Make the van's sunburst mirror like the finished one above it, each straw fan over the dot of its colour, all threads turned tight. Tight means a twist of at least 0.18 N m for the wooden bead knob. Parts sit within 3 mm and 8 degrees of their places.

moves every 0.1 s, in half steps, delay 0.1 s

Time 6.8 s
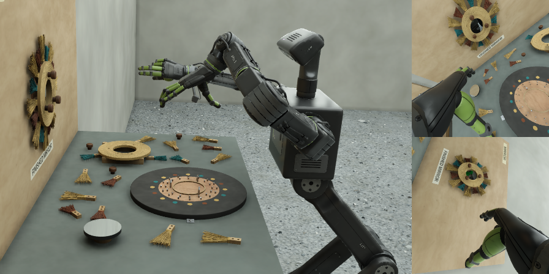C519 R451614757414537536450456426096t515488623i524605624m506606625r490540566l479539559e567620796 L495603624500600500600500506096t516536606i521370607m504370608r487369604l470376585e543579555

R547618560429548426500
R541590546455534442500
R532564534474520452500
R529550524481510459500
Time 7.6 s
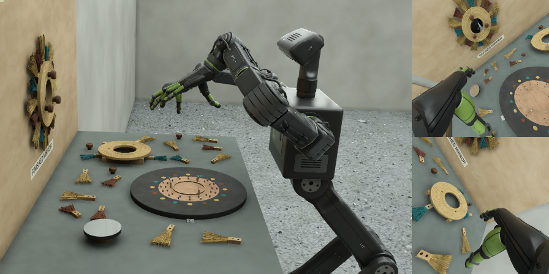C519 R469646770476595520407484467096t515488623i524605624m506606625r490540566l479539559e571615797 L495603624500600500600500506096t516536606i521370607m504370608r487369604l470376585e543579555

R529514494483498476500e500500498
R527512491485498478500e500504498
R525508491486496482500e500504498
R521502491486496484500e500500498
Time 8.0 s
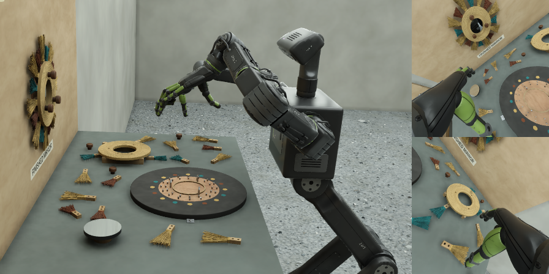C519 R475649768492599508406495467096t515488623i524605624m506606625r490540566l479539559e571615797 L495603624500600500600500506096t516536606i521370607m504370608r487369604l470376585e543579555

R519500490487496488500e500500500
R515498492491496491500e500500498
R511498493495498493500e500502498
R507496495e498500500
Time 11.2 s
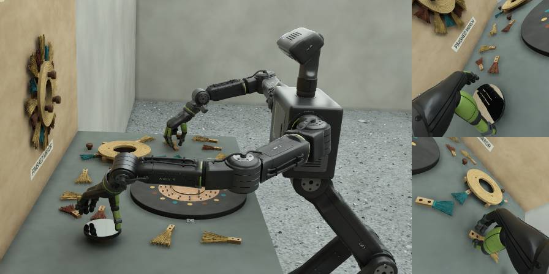C519 R479680766500600500406501465020t515529625i524564626m506564625r490540566l479539560e572615797 L440673573496600503574505433096t515518620i521389621m504388622r487387618l472390598e532624552

hold
hold
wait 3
R502496498 L504496499
hold
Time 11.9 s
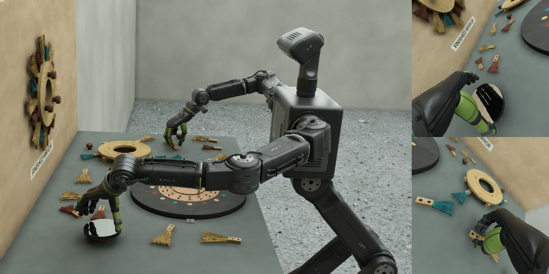C519 R479680766501600500406501465020t515529625i524564626m506564625r490540566l479539560e572615797 L440673573496600503574505433096t515518620i521389621m504388622r487387618l472390598e532624552

hold
hold
L501500496500500502500
L501504494
L503512494
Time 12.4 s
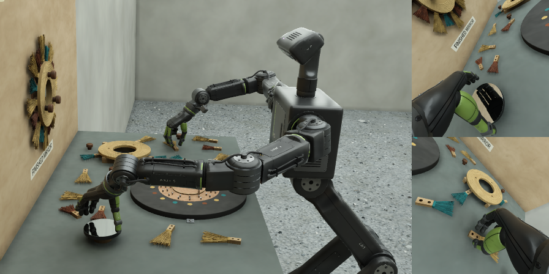C519 R479680766500600500406501465020t515529625i524564626m506564625r490540566l479539560e572615797 L440673572496600503574505433096t515518620i521389621m504388622r487387618l472390598e533624552

L502518496
L502518498
L502514500
L502508500
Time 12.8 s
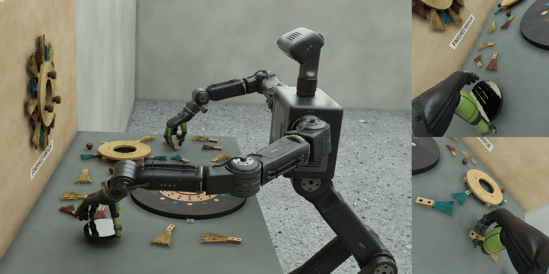C519 R479680766500600500406501465020t515529625i524564626m506564625r490540566l479539560e572615797 L440677572495600503574505433096t515518620i521389621m504388622r487387618l472390598e533626552

hold
hold
Lt500496502i500506503m500506503r500507503l500505503
Lt500489504i500512504m500512503r500513503l500509506
Li500512504m500512503r500513503l500509506
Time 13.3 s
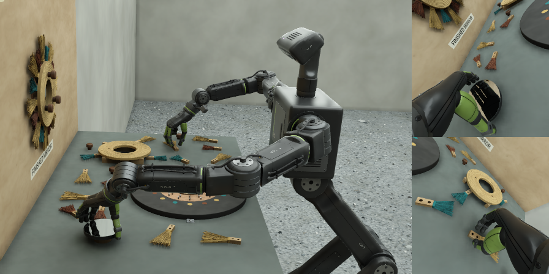C519 R479680766500600500406501465020t515529625i524564626m506564625r490540566l479539560e572615797 L440678572496600503574505433096t515514621i521394624m504393624r488393621l472394601e533626552

Lt500492503i500509502m500510501r500507501l500508505
Lt500503498i500504501m500501500r500506500l500507503
Lt500498500i500506501m500501500
Lt500491502i500507502m500502501
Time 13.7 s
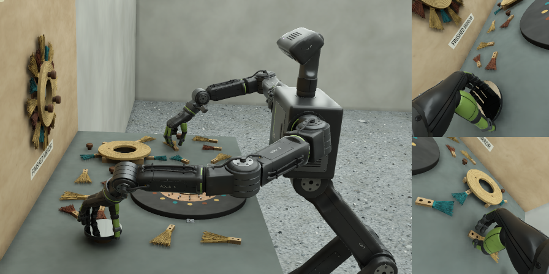C519 R479680766500600500406501465020t515529625i524564626m506564625r490540566l479539560e572615797 L440678572496600503574505433096t515515621i521399625m504398625r488403621l472404606e533626552

Lt500487503i500507502m500503501
L502496500m500504500r500501500
L502484500i500508501m500504500l500500501
L502468500t499491502i499510502m500505500r500503501
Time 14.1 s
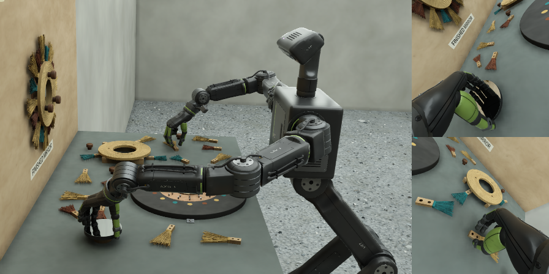C519 R479680766500600500406501465020t515529625i524564626m506564625r490540566l479539560e572615797 L440677572496600503574505433096t516511623i521398625m504397625r487403621l472404606e533626552

L507446505e505470491
L514434516500504500500
R504496501 L526452534500508500500
L534480551500510500500r500501500
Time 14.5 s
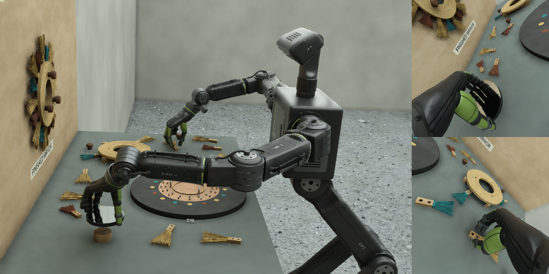C519 R479680766500600500406501465020t515529625i524564626m506564625r490540566l479539560e572615797 L442666576496600503572505430096t516512623i521398625m504398625r487404622l472404607e535621549

L544498564500514500500
L553500575500518500500
L556498580502518500500e520498484
L556496580502518500500e513496490
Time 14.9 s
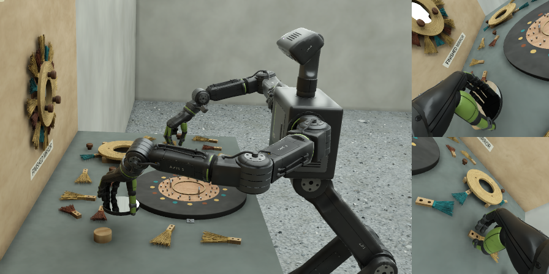C519 R479680766501600500406501465020t515529625i524564626m506564625r490540566l479539560e572615797 L453666592496600503563505423096t516512623i521398625m504398625r487404622l472404607e540621545

L554496582500518500500e507494495
L554498580500516500500
L556500580500516498500t498490502i500509502r501502500
L556496580502518498500
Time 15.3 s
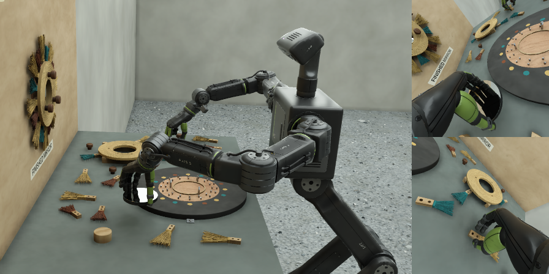C519 R479680766501600500406501465020t515529625i524564626m506564625r490540566l479539560e572615797 L465666609496600504553505415096t516512623i521398625m504398625r487404622l472404607e541620545

L554498582500518500500
L554498580500518500500e484496512
L554498580500518500500e480492516
L554498580502518500500e478492517
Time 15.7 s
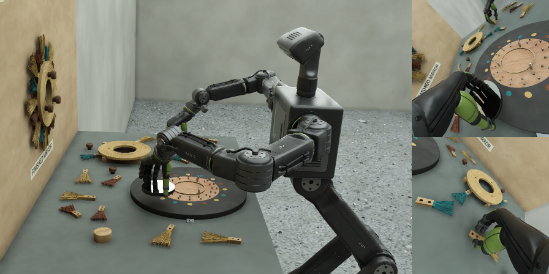C519 R479680766501600500406501465020t515529625i524564626m506564625r490540566l479539560e572615797 L478666629497600504539505408096t515512623i521398625m504398625r488404622l472404607e538619547

L556498580502518500500e475498521
L556496580500518500500
L554496580500518500500
L553500577500516498500
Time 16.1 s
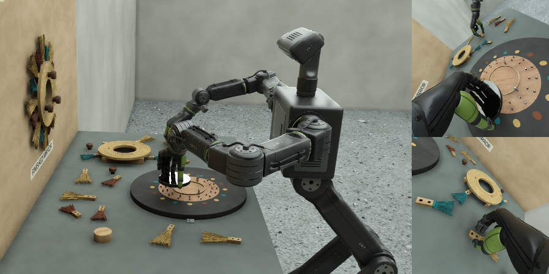C519 R480680766500600500406501465020t515529625i524564626m506564625r490540566l479539560e572615797 L488666644497600504528505404096t515512623i521398625m504398625r488404622l472404607e532619552

L548498569500514500500
L541502556500512500500
L529524538502510500500
L517546522502506500500e488518517
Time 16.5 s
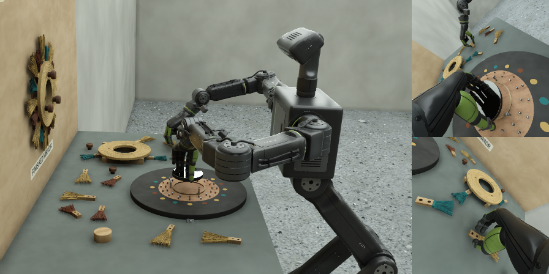C519 R480680766500600500406501465020t515529625i524564626m506564625r490540566l479539560e572615797 L497668657498600504519504402096t515512623i521398625m504398625r488404622l472404607e526620559

L509546507
L504530501
L502516498
L502506498
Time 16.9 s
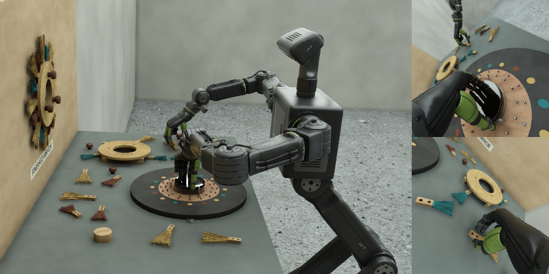C519 R479680766500600500406501465020t515529625i524564626m506564625r490540566l479539560e572615797 L498676658498600505518505402096t515512623i521398625m504398625r488404622l472404607e525623560

L500500498
L500498498
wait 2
R500498498 L500498498
R498502498 L500500500
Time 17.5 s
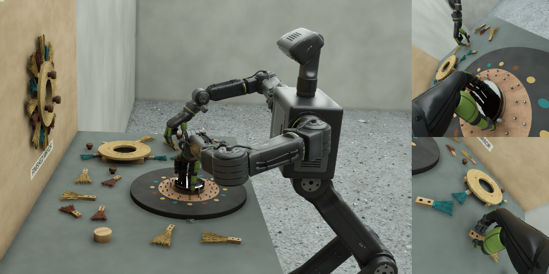C519 R479680766501600500406501465020t515529625i524564626m506564625r490540566l479539560e572616797 L498676658498600505518505402096t515512623i521398625m504398625r488404622l472404607e525623560

R498504500500498500500 L500502502500500498500
R500508500 L500502500
R502508500 L500502498
R502508498 L502502498
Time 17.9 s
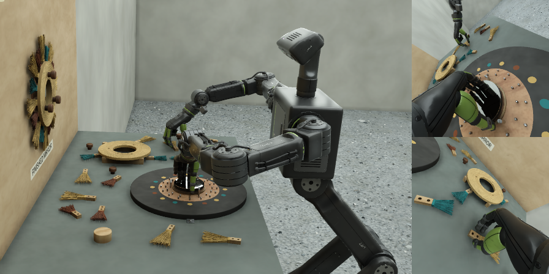C519 R479682767501600500407501464020t515529625i524564626m506564625r490540566l479539560e571617797 L497677659499600505518505402096t515512623i521398625m504398625r488404622l472404607e525624561

R502508498 L502504498
R502510498 L502506498
R500508498 L502504498
L502502498
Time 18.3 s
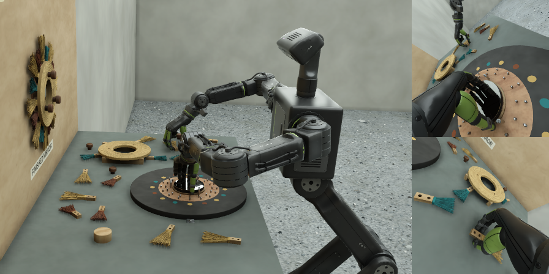C519 R479684767501600500407501464021t515528625i524564626m506564625r490540566l479539560e571618797 L497679659499600505518505402096t515512623i521398625m504398625r488404622l472404607e525625561

R502498498 L502498498
Lt500490502m501505501r500502500
hold
hold
hold
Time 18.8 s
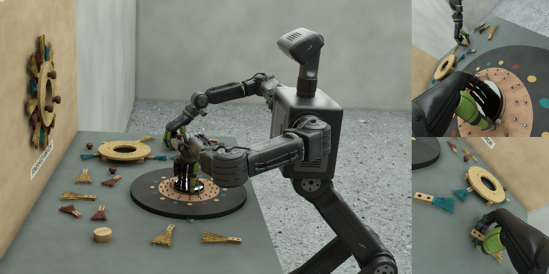C519 R479684767501600500407501464020t515529625i524564626m506564625r490540566l479539560e571618797 L497679659499600505518505402096t515512623i521398625m504398626r488404621l472404607e525625561

hold
Rt500501499 Lt500490502i499508501r500503500
R502502496
hold
R502502498
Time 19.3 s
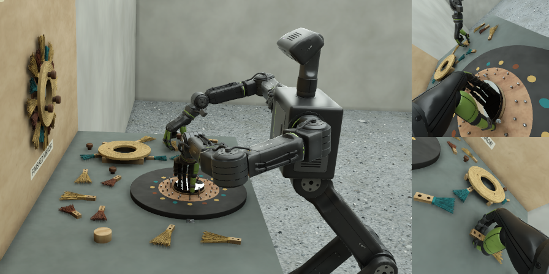C519 R479684767500600500407500464020t515529624i524564625m506564625r490540566l479539560e571618797 L497679659499600505518505402096t515512623i521399624m504398626r487405621l472404607e525625561

hold
R502502498m501501500
Rt500500501
Rt500503501i500495500m500495500 Lt500495501i499504501m500503500r500501500
Rm500495500 Lt500499500i500501500m500501500r500501500
Rt500505500i500494500m500495500 Lt500502500i500498500m500498500r500498500l500498499
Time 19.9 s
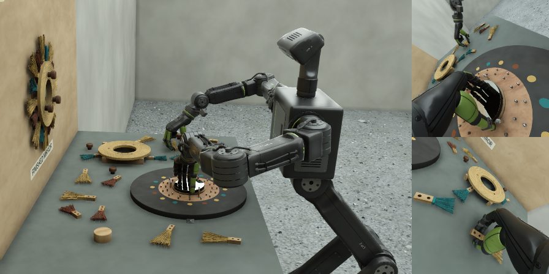C519 R479684767501600500407501464015t515531625i524561626m506561625r490540566l479539560e571618797 L497679659499600505518505402096t516512622i521398624m504398626r487404621l472404607e525625561

Rt500504500i500495500m500496500 Lt500504499i500497500m500496500r500496500l500497498
Rt500507498i500497499m500497499l500500499 L500498498t500506498i500492498m500490497r500489499l500491495
Rt501514495i499495497m499495497r500500497l500500497 Lt500508496i500491496m500490495r500485497l501491495
Rt502519493i498493497m499493496l501500497 Lt499505497m500494497r500487497l500490494
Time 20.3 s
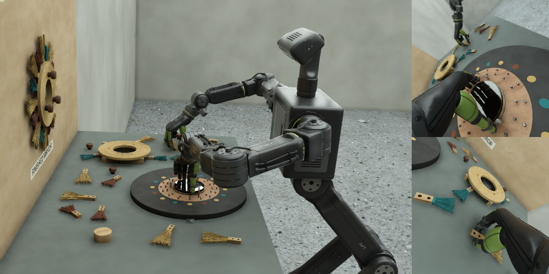C519 R479684767501600500407501464012t515531625i524559625m507559625r490540565l479539559e570618797 L497679659499600505518505402096t516519620i521391623m504389623r487394620l472397603e525625561

Rr500500497 Lt499501499i500497498l500493496
Ri499492497m500493497r500500497l501501497 Lt500498500
hold
Rr500500497 Lt501499500i500501500
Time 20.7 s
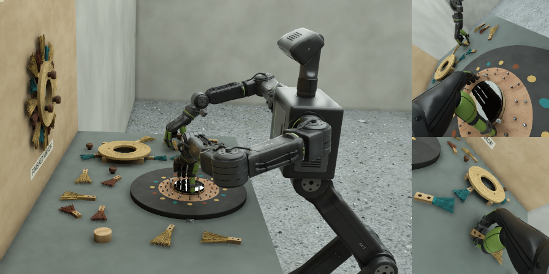C519 R479684767501600500407501464011t515533624i524559625m507559625r491540561l479540555e570618797 L497678659499600505518505402096t515519619i521388621m504388622r487387618l472390598e525625561

Rr500500497l500500498 Lt500499500
R500496498 L502492498
R500482498r500501497l500500498 L502480498
R501460492500498502500 L501460494
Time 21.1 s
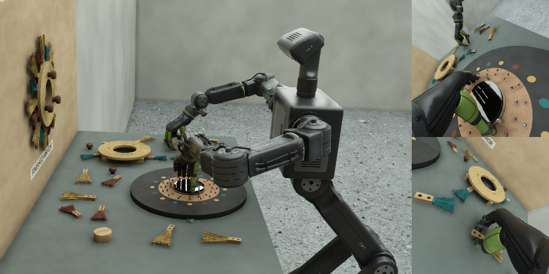C519 R479683767501600500407501464011t515533624i524559625m507559625r491540558l479540553e571618797 L497677659499600505518505402096t515518620i521389621m504388622r487387618l472390598e525624561

R504436482500494502500 L500438484
R507426465500484500500m499492497r499501499l500501499 L500438466500498500500
R506430440500472500500 L499460443500496500500
R505448416500462500500 L496486421498494500500
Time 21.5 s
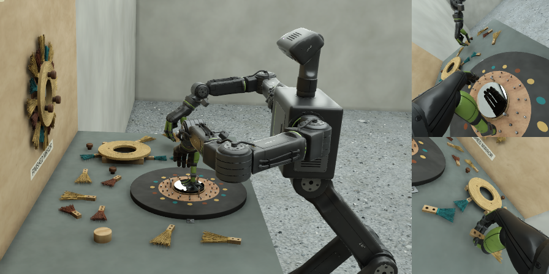C519 R479670759500600500412500453011t515533624i524559625m506559625r490541557l479541552e570617797 L497666652499600505520505402096t515518620i521389621m504388622r487387618l472390598e529619555

R504468394500452500500r500502499l500501499 L493496400498494500500e560494443
R505486382500446500500 L492500390498494500500
R507494380500444500500 L492498388498494500500
R507496382502444500500 L494498388498494500500
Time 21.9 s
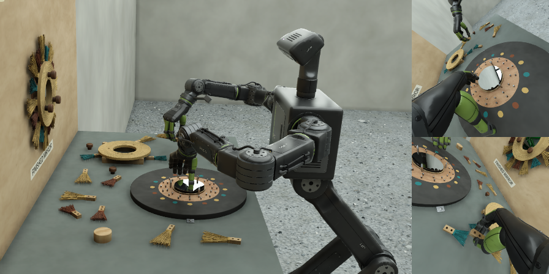C519 R480666735500600500436500424011t515533624i524559625m506559625r490543556l478542551e556634792 L495666629499600503524504403096t515518620i521389621m504388622r487387618l472390598e543619543

R505496380500444500500 L494498386498494500500
R505496380500444500500 L494496386496492498500
R507498380500444500500 L492486388496492498500e554486475
R507498382500444500500 L493480396496494499500
